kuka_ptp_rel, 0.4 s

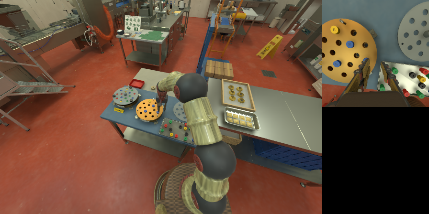R joints -15 26 28 81 0 44 25, 645 167 969, 2 0 -100, -17 -99 -1, 36. Torso joints 277. Camera 54 192 1761, 61 -2 -79, -2 -100 0

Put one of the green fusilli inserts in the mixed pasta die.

PTP_REL {A1 4.39, A2 -8.72, A3 4.85, A4 11.34, A5 0.04, A6 -7.44, A7 -4.40}
